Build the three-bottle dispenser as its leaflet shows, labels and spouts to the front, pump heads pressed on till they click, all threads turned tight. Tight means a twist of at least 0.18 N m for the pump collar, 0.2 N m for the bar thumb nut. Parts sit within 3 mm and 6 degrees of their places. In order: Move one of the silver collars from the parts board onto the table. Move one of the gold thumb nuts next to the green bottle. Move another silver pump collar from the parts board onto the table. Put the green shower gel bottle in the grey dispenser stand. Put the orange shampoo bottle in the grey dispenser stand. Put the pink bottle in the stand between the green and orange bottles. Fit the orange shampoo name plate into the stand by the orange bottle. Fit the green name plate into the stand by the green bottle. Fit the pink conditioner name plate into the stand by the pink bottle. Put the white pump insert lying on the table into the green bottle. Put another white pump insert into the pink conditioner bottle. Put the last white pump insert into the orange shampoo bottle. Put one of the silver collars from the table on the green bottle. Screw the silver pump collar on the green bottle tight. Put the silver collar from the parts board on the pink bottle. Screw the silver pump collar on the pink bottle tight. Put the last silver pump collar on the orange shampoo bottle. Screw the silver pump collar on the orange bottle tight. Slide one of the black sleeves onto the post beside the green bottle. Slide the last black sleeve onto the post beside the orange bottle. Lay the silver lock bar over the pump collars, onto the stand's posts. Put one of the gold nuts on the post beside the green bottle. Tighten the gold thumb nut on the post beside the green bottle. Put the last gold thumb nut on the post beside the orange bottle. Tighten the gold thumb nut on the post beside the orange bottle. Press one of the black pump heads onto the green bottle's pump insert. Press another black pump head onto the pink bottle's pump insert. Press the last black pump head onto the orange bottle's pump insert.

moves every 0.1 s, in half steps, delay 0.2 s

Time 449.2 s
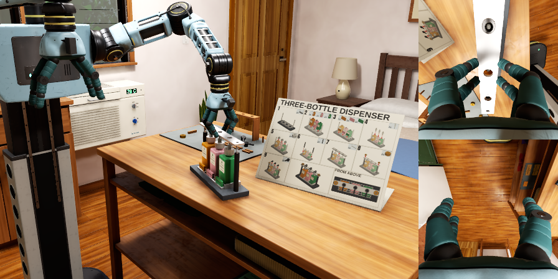C518 R426542451500600500574500567112t519434631i519566631m481566631r481434631e352500465 L511592555502600501409503459028t518522630i519478630m481478631r481522630e475503615

L496512502
L496512502
L496512500
L496512500
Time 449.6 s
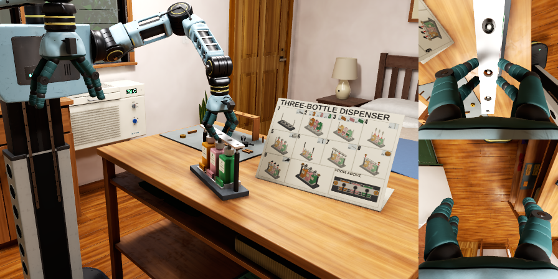C518 R427542451500600500574500567112t519434631i519566631m481566631r481434631e352500465 L511595555503600501409503459028t518522630i519478630m481478631r481522630e475504614

L496512500
L496512502
L496512502
L498512501
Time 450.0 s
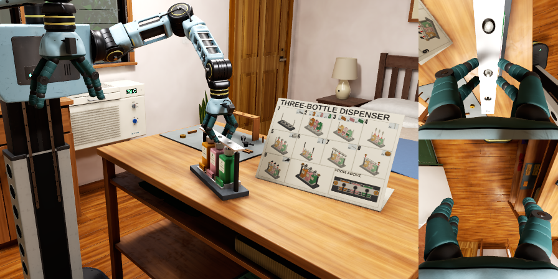C518 R427542451500600500574500567112t519434631i519566631m481566631r481434631e352500465 L511597555503600501409503459028t518522630i519478630m481478631r481522630e476504614

L497510499
L496508500
hold
L497498499
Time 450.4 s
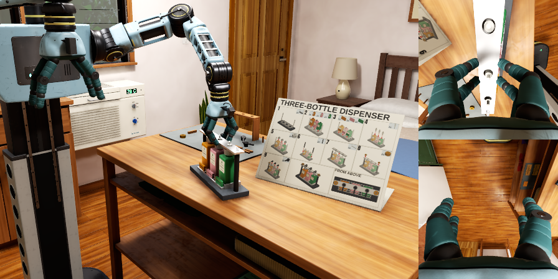C518 R427542451500600500574500567112t519434631i519566631m481566631r481434631e352500465 L511599555503600501409503459028t518522630i519478630m481478631r481522630e476505613

hold
L498498501
hold
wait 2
Lt500481493i500531484m500532484r500470486
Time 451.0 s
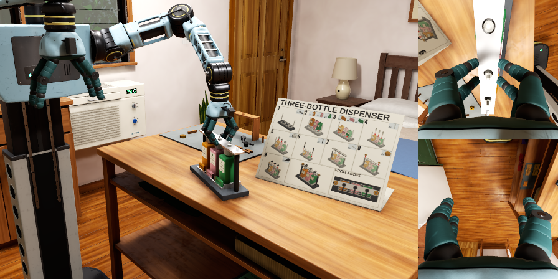C518 R427542451500600500574500567112t519434631i519566631m481566631r481434631e352500465 L511599555503600501409503459028t518522630i519478630m481478631r481522630e476505613

Lt500491497i500516494m500516494r500485495
Lt500501500i500499500m500499500r500501500
Lt500502500i500498500m500498500r500502500
Lt500504500i500496500m500496500r500504500
Lt500506500i500494500m500494500r500506500
Lt500506500i500494500m500494500r500506500
Li500496500m500496500r500504500
Lt500501500
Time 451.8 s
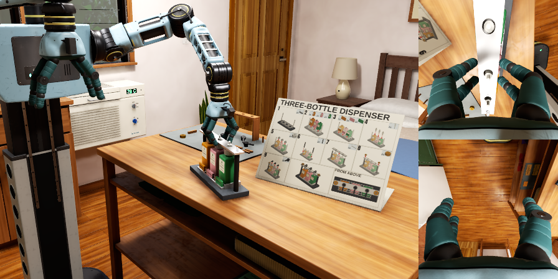C518 R427542451500600500574500567112t519434631i519566631m481566631r481434631e352500465 L511599555503600501409503459037t518527630i519474631m481474631r481526630e476505613

L496488500t500500501
L496474500r500500501
L496450500
L496428500
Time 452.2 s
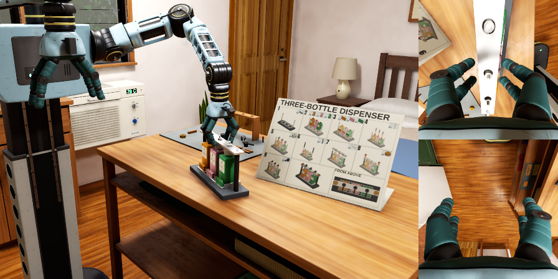C518 R427542451500600500574500567112t519434631i519566631m481566631r481434631e352500465 L511599555503600501409503459044t518530630i519470631m481470631r481530630e476505613

L496410500
L496396500
L496402502
L496416502
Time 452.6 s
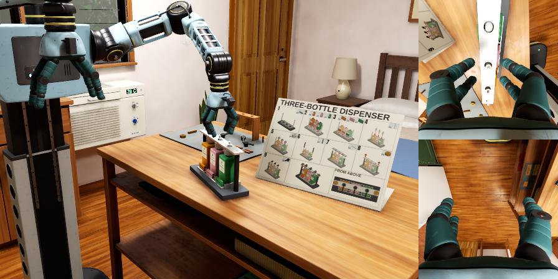C518 R427542451500600500574500567112t519434631i519566631m481566631r481434631e352500465 L511590555503600501409503459044t518530631i519470631m481470631r481530631e474502616

L496442502
hold
hold
hold
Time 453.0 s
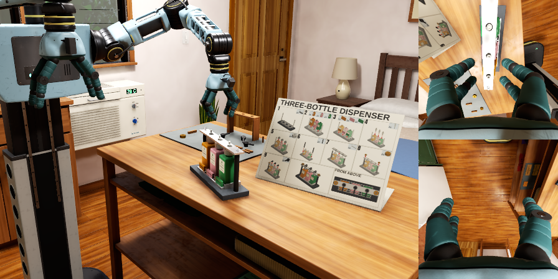C518 R426542451500600500574500567112t519434631i519566631m481566631r481434631e352500465 L510576555503600501409503459044t518530631i519470631m481470631r481530631e472498619

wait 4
L496498500
hold
hold
L496496502
L498494505502498499500
